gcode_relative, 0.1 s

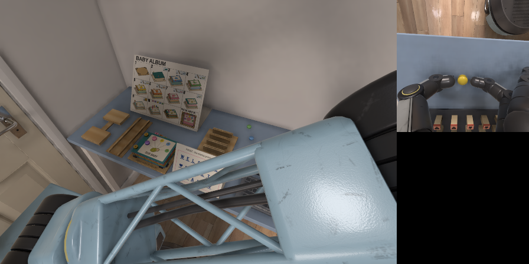R 418 -576 805, 0 3 -100, 10 99 3, 31, tips 0 -28 158, 30 125 157, 0 26 160, -30 124 157. Base. Camera 51 -281 1540, 63 26 -73, 34 -94 -4

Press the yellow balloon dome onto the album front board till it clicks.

G91 G1 X0.0 Y0.0 Z0.0 A0.0 B0.0 C0.0 S31.0
